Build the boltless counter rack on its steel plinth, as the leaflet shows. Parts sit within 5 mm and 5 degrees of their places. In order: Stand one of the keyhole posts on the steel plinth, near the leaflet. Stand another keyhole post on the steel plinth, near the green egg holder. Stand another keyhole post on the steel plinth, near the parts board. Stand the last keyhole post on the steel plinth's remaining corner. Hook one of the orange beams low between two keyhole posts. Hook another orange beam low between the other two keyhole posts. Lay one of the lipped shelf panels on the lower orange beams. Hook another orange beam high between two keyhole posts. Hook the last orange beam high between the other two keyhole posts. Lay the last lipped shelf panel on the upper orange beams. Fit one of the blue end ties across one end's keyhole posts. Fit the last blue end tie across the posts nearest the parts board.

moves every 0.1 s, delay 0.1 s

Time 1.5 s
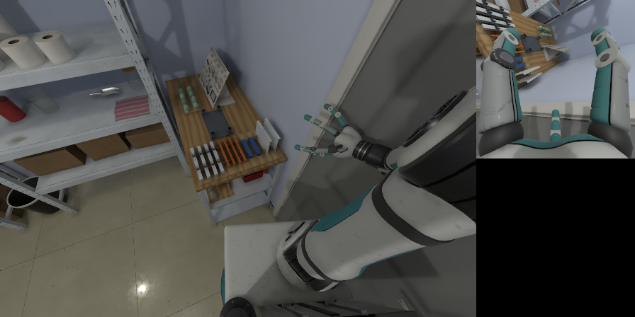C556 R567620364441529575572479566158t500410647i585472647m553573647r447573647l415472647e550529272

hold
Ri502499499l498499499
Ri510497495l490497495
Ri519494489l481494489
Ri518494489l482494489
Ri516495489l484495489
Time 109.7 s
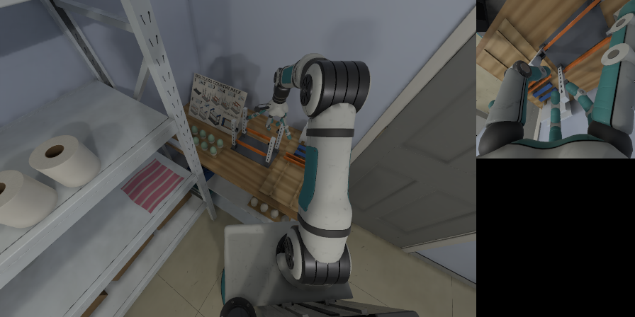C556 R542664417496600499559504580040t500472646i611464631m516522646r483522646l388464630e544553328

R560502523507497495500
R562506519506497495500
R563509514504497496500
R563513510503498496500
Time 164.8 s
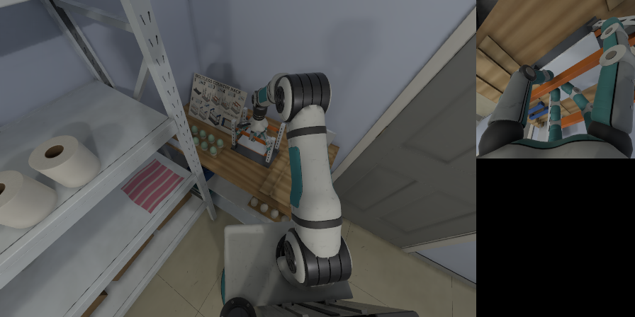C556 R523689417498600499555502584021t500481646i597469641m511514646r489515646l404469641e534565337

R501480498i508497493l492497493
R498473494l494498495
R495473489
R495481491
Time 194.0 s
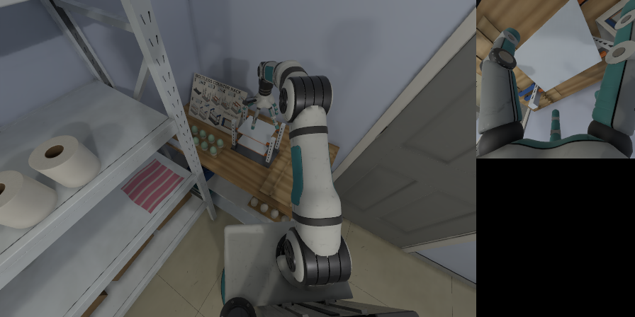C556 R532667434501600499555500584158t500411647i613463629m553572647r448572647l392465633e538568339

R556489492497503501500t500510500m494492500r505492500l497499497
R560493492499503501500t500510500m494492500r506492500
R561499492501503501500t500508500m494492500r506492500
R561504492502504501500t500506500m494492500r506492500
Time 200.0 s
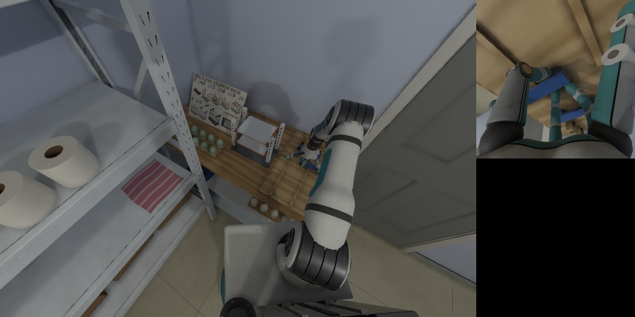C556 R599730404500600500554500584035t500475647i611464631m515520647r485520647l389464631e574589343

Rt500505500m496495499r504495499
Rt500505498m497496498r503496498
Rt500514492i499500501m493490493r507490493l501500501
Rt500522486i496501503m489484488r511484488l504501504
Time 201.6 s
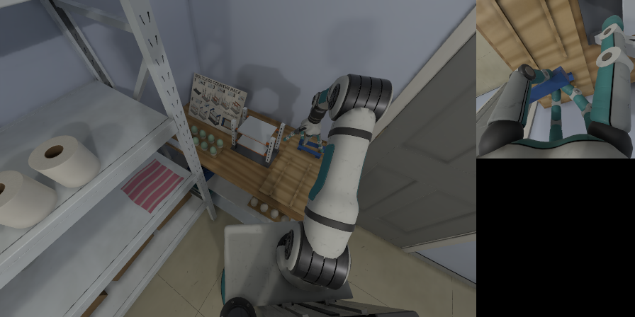C556 R586686411498600496536504593024t500479646i598468641m510516646r490516646l404468643e563564334

R457453516497481502500i497501501r506481489
R453458519498479501500i497501502
R450464521498478501500i496501502
R447470522499476502500
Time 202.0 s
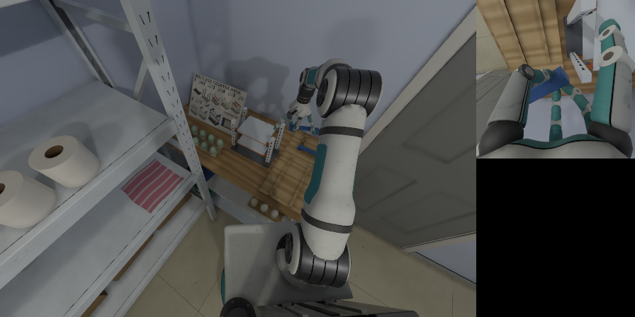C556 R567666418498600492507509599024t500479646i595469643m510516646r490516646l404468643e554560332

R445476523500475502500
R443481523501475502500i498501501m495480490r506480489
R441485523502475501500
R440489520503474501500
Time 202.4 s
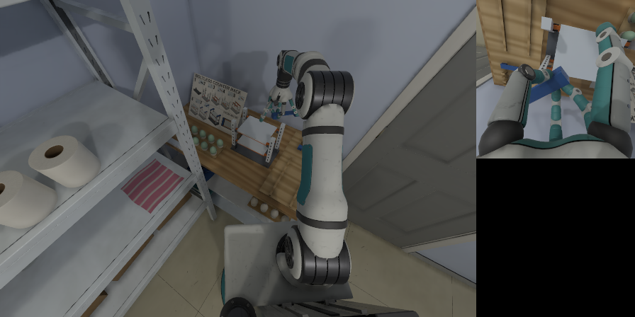C556 R544655429499600490471509595024t500479646i592470644m510516646r490516646l404468643e544564336

R438493516504474501500
R438499511504475502500i498501500m495480489r504480489
R438506507504475502500
R441515503503477502500
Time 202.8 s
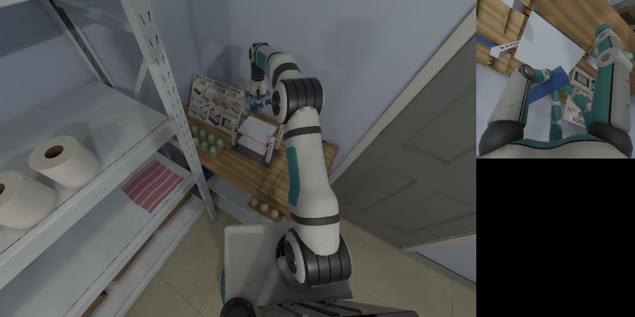C556 R517652436501600495437505578024t500478646i590471645m510516646r490516646l404468643e532570340

R446522501503480501500
R464527499502486501500
R482526498502493501500t500524485m496480490r504481490
R495515498501498501500
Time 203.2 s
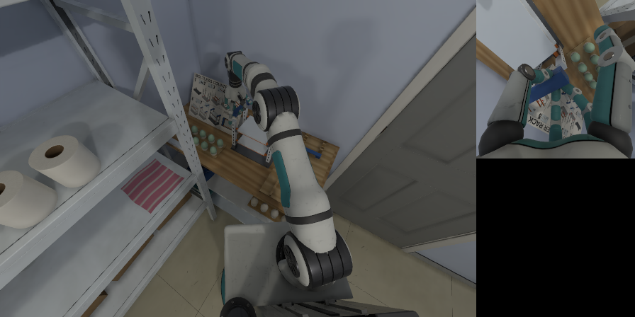C556 R496660438501600498418502558024t500478646i589471645m510515646r489515646l404468643e522578342

hold
hold
R502499499
Rm497480490r503481490
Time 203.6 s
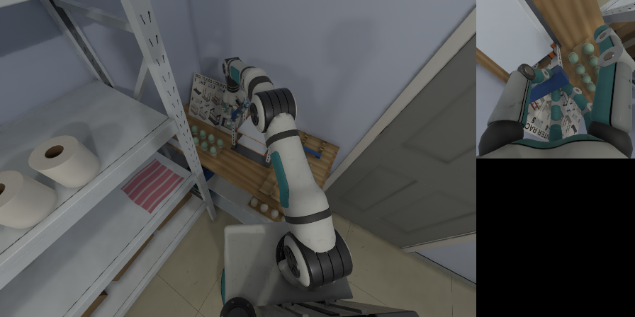C556 R493665437500600499416500555024t500478646i589471645m510515646r489515646l404468643e521579342

hold
hold
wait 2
R502498498
hold
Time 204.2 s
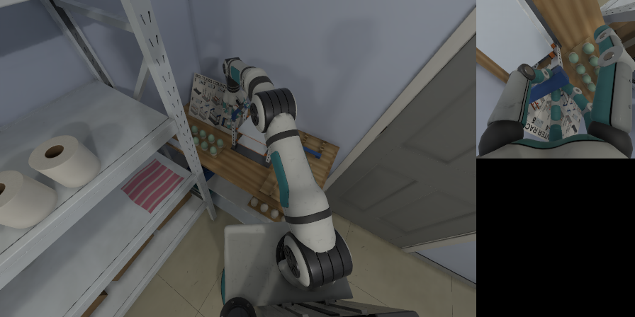C556 R493666438500600499416500555024t500478646i589471645m511515646r489515646l404468643e521579342

hold
R502499499m498480490r502481491
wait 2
R501501499501500499500
R501503499501500498500
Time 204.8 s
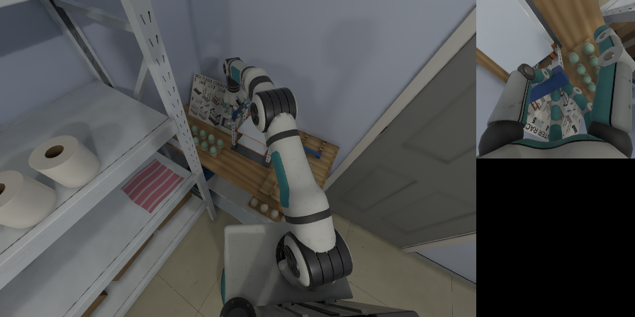C556 R494666437500600499416500555024t500478646i589471645m511515646r489515646l404468643e521578342

R501504499501500498500
R502505499501500498500
R502505499
R502505499t500525484m499481490r501481490
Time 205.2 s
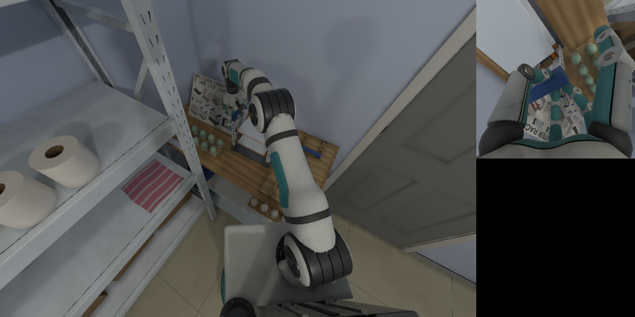C556 R494668438503600501416502555024t500478646i589471645m511515646r489515646l404468643e521579342

R502504499
R502504498
R501505498
R501505499
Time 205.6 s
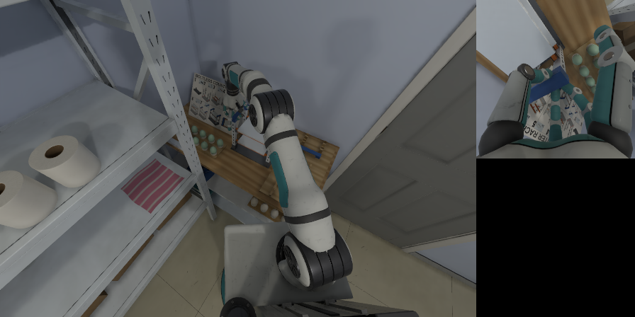C556 R494670438503600501416502555024t500478646i589471645m511515646r489515646l404468643e521580343

R501505499
R501504499m500481491r500482492
R501504498
R501503498
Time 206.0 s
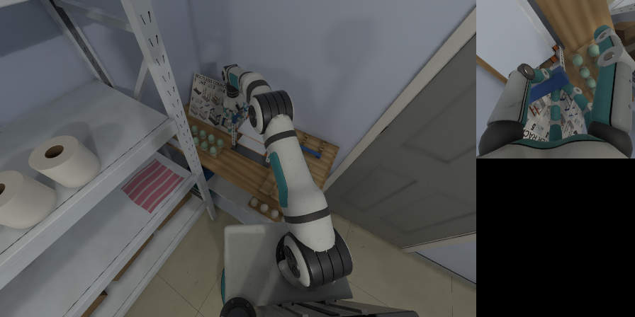C556 R494673438503600501416502555024t500478646i589471645m511515646r489515646l404468643e520581343

hold
hold
R502499499
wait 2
Rt500521488m498486494r502486494l497499498
Rt500508496m500494498r500494498l499500499
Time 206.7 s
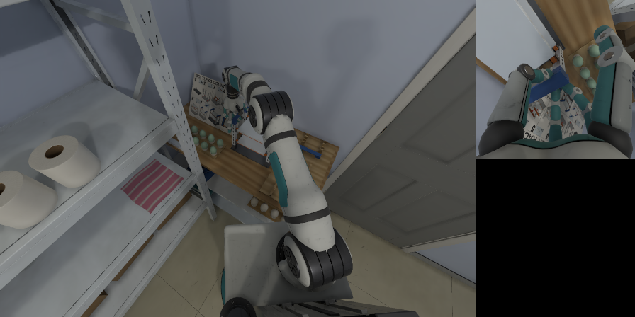C556 R494674438503600501416502555024t500478646i589471645m511515646r489515646l404468643e520581343

Rt500499500m501500500r499500500l499500500
hold
Rm501500500r499501500
Rt500500499m501501500
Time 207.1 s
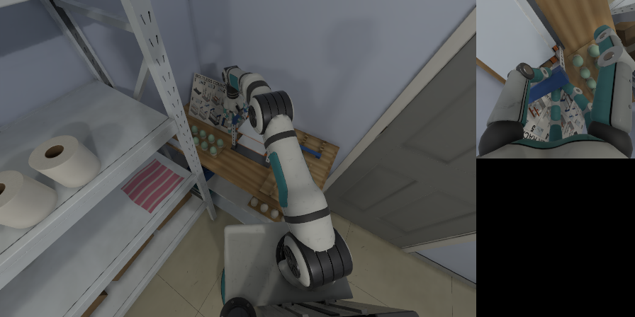C556 R494674438503600501416502555027t500475647i589471645m511516646r489516646l405469643e520581343

Rt500498500i503499499m503503500r497503500l498499499
Rt500494499i509497496m506507499r494507499l494498496
Rt500492500i515495491m507508500r493508500l491497493
Rt500495500i515495490m504506500r496506500l491497493
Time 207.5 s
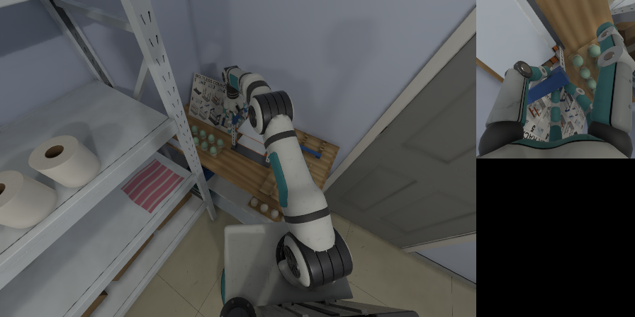C556 R494674438503600501416502555037t500471646i594470642m515520646r485521646l400467640e520581343

Rt500499500i514495490r498503501l494498495
Ri510497492l489497491
R501498499i506498495
R501491499
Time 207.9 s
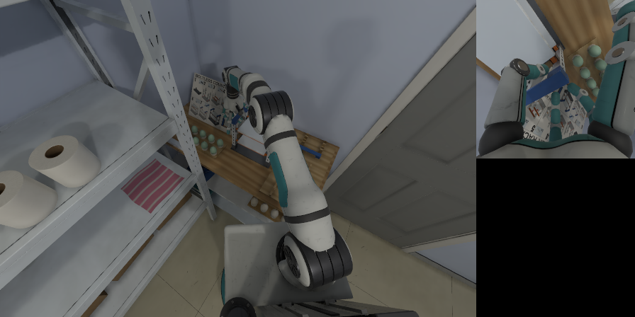C556 R494674438503600501416502555046t500468646i610464631m518525646r482525647l393465635e520581343

R501482499
R501478498i501500499
R501479498
R501487499
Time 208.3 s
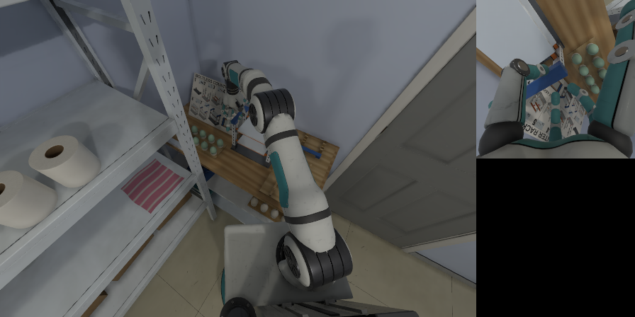C556 R494667438503600501416502555046t500469646i612464630m518525646r482525647l388464630e521579342

hold
R502499499
hold
R503498499
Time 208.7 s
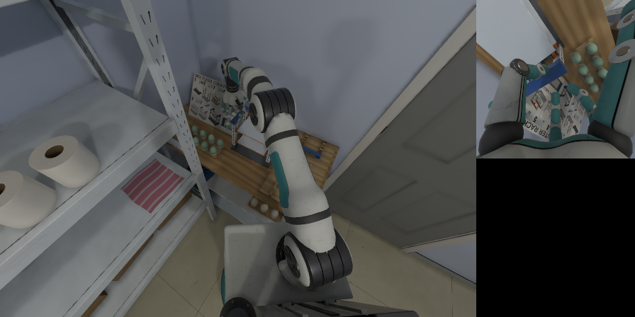C556 R494665438503600501416502555046t500469646i612464629m518525646r482525647l388464630e521578342

R514496504502504500500
R529494509503509501500
R544493513505514502500
R555493516506518502500
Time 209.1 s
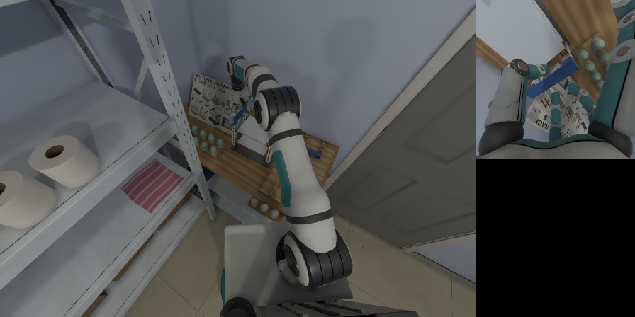C556 R502664441503600503422500562046t500469646i612464629m518525646r482525647l388464630e524577342

R560495517507522502500
R561499516507525503500
R561505515507527503500
R561509514508530504500
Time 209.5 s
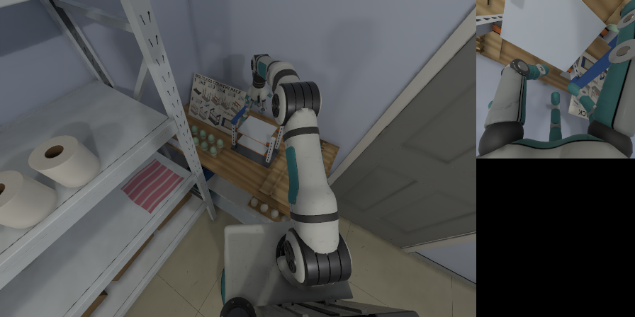C556 R527663449502599513447490584046t500469646i612464629m518525646r482525647l388464630e534574342

R560514512507531505500
R560516508506531506500
R560519503504529507500
R560520498502526508500
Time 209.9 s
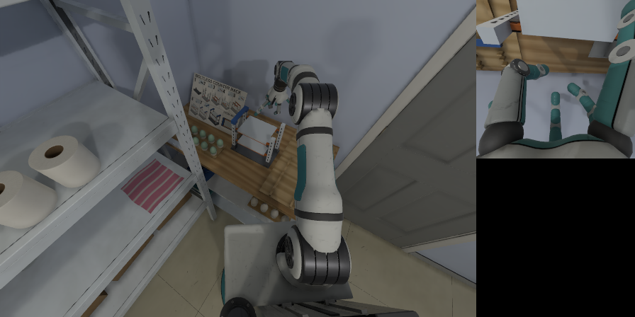C556 R549669453502598520485480597046t500469646i612464629m518525646r482525647l388464630e546575344

R560520491500520510500
R558520484497514511500
R555522478495510511500
R552526475494509509500
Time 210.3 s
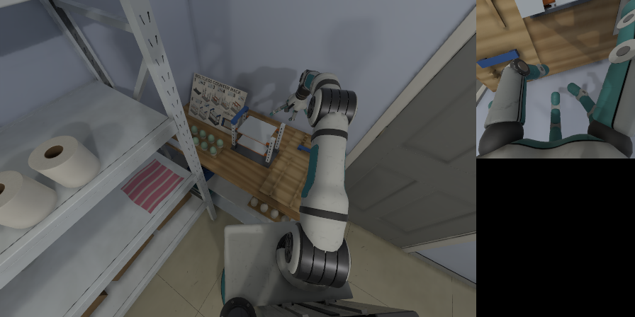C556 R577679449492598519520483596046t500469646i612464629m518525646r482525647l388464630e559580344

R547531473493509505500
R543534472492511501500
R540538471492512497500
R537540472492513495500
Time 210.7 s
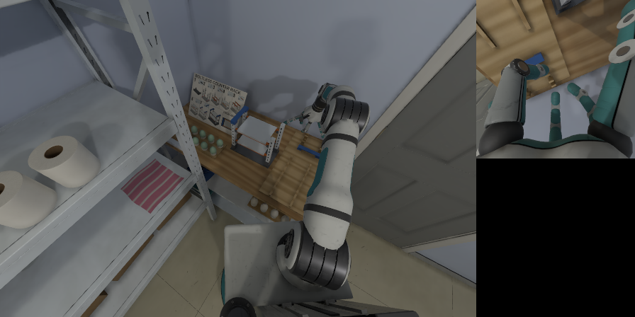C556 R597693438488599510536495593046t500469646i612464629m518525646r482525647l388464630e571587344

R533542474493513493500
R530543476494512493500
R520538482495509495500
R511529489497505496500
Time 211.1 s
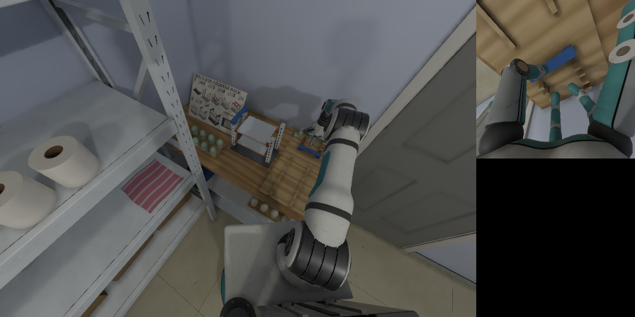C556 R609709428497600502550500586046t500469646i612464629m518525646r482525647l388464630e577596345

R503516495
R500505498
hold
hold
hold
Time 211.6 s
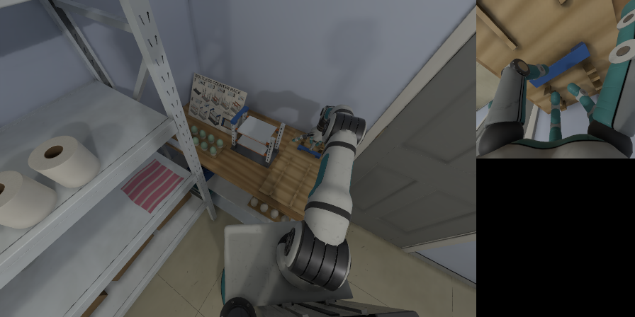C556 R613718425500600499554500584046t500469646i612464629m518525646r482525647l388464630e578602346

hold
hold
R498498499
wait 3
R499510500
